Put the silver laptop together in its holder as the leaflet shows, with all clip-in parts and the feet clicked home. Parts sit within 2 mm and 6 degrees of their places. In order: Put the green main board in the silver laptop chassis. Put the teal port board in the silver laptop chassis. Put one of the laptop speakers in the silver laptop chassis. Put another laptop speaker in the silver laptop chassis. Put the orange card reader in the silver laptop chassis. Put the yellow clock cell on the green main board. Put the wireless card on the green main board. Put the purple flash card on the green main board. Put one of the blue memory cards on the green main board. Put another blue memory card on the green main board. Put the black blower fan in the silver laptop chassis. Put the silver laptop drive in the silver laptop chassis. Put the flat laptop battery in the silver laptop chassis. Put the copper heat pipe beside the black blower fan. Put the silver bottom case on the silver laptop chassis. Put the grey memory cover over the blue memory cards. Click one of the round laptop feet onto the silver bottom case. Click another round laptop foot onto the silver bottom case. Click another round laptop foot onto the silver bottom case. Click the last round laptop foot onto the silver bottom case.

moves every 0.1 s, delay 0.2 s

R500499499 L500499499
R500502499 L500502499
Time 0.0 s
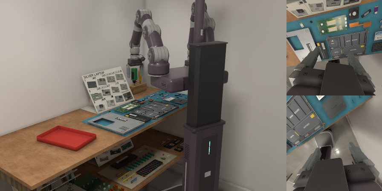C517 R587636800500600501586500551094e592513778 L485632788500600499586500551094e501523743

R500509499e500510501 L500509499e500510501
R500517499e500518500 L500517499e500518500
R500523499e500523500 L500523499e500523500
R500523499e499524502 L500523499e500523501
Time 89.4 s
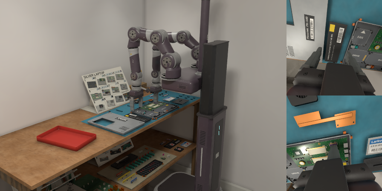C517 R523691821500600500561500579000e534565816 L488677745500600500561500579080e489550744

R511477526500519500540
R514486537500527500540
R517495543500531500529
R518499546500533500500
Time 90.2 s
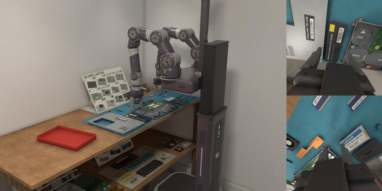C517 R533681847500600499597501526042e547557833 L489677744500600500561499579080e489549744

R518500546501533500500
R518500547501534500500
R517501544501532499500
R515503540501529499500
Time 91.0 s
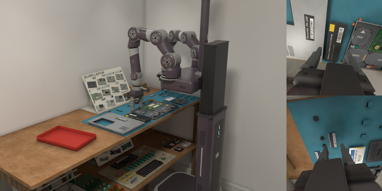C517 R546684882500600499582500443042e563565852 L489677745500600500561500579080e489549744

hold
hold
hold
hold
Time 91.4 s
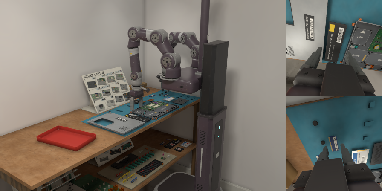C517 R546686883500600500581500441042e563568854 L489677745500600500561500579080e489549744

R500499499
R499499498
hold
R500499499
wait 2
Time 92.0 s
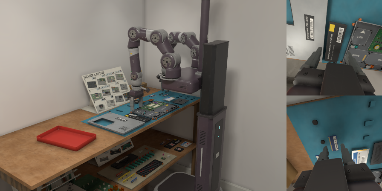C517 R546686883500600500581500441042e563568853 L489677745500600500561500579080e489549744

R501505499500500500497
R501512499
R501516499
R500516499
R501514498
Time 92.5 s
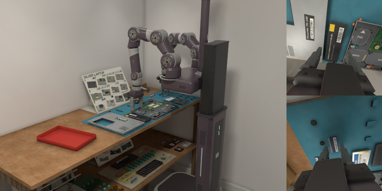C517 R546690883500600500581500441039e563570854 L489677744500600500561500579080e489549744

R500509499
R500504499
hold
R501500499
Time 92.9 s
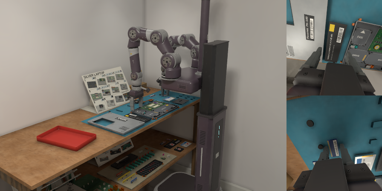C517 R546695883500600500581500441039e562576855 L489677745500600500561500579080e489549744

hold
R501500499500500500482
hold
hold
hold
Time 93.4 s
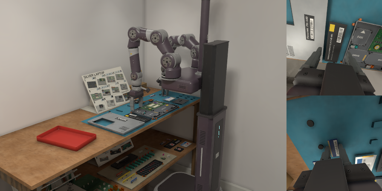C517 R546695883500600500581500441029e562576855 L489677744500600500561500579080e489549744

R501498499
R501490499500500500490
R499479497
R494469486
R488466472
R482475457
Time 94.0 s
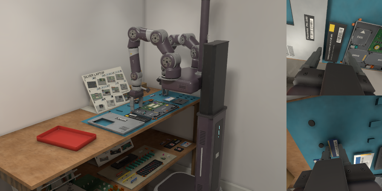C517 R546691882500600500581500441029e562572854 L489677745500600500561500579080e489549744

R477488446499501499500
R475496440
R475499441499501500500
R475499441
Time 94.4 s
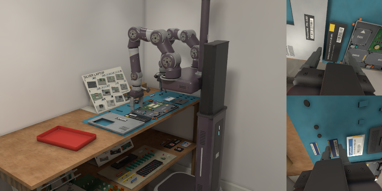C517 R539682867500600501581500441029e556560845 L489677744500600500561500579080e489549744

R475499440500501501500
R475499440
R476500440499501500500
R476500442499501500500
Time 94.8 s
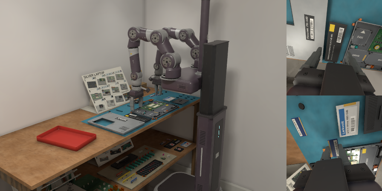C517 R528681842500600501580500440029e545557830 L489677744500600500561500579080e489549744

R476501445
R480506454
R486512465
R493516480
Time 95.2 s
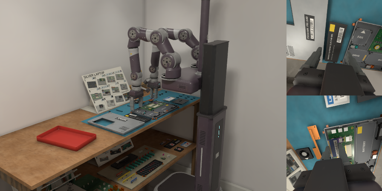C517 R518682819500600501579500439029e536557812 L489677744500600500561500579080e489549744

R497515492
R500512499
R501508500500501500500
R501504500
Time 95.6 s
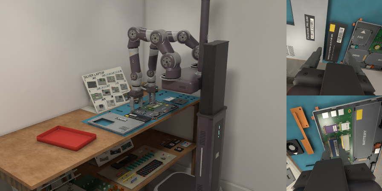C517 R514687809500600500579500439029e531563805 L488677744500600500561499579080e489549744

hold
hold
hold
hold
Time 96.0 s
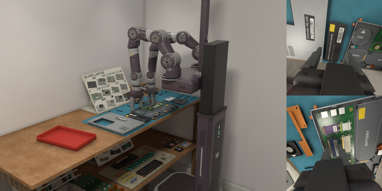C517 R514690809500600500579500439029e531565805 L489677744500600500561499579080e489549744

hold
R502499501
hold
R502500500
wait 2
R501501500
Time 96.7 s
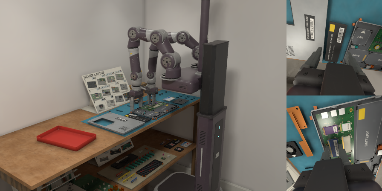C517 R514690809500600500579500439029e531565805 L489677744500600500561499579080e489549744

R501502501
R501503501
R501503500
R501503499
